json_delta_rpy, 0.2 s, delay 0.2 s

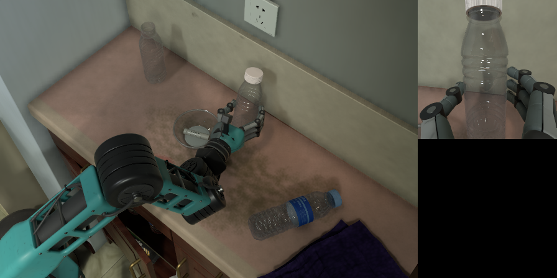R 388 -533 1089, 81 -58 -4, -58 -81 5, 56, tips 0 -38 122, 19 33 123, 0 33 123, -19 30 123. Camera -350 -408 2071, 56 -2 -83, -7 -100 -2

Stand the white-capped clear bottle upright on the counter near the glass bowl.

{"arm": {"position": {"x": -4.6, "y": 3.2, "z": -1.0}, "grip": 0.39}}
